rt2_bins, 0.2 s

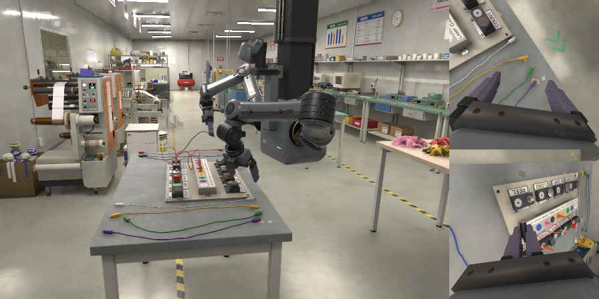R 173 -601 1009, 7 57 -82, 24 79 57, 13. L 307 182 1000, -41 -28 -87, -57 82 0, 94. Base. Camera 815 1298 1408, -35 -91 -24, -93 36 1

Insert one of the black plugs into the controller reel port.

0 140 146 129 128 107 149 254 128 128 128 128 128 128 0 128 128 128
